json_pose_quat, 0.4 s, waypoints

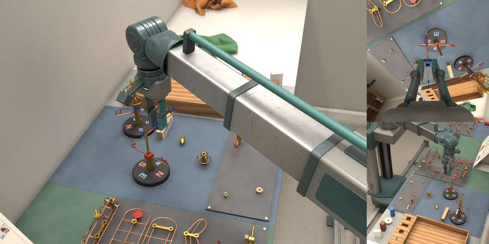R 686 -404 183, 0 0 -100, 94 -34 0, 17. Base. Camera 365 333 784, 26 -75 -61, -96 -29 -5
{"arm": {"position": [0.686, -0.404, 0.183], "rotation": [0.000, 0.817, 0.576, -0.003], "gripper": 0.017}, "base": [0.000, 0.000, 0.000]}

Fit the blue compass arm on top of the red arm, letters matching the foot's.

{"arm": {"position": [0.713, -0.411, 0.189], "rotation": [0.001, 0.827, 0.562, -0.002], "gripper": 0.009}}
